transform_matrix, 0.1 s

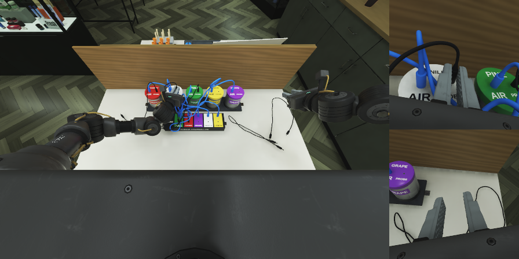R 516 -419 267, 80 0 -60, 19 -95 25, 28. L 656 103 153, 96 -21 -20, -22 -98 -1, 9. Base. Head 0 63. Camera 113 0 705, 46 0 -89, 0 -100 0
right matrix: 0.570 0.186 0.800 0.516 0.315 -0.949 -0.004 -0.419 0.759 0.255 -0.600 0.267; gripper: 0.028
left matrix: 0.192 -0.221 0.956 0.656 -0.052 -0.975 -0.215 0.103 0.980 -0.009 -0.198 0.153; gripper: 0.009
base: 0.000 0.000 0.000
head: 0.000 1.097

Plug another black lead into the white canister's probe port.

right matrix: 0.570 0.186 0.800 0.517 0.315 -0.949 -0.004 -0.419 0.758 0.255 -0.600 0.267
left matrix: 0.209 -0.221 0.953 0.656 -0.061 -0.975 -0.213 0.103 0.976 -0.014 -0.217 0.145; gripper: 0.000
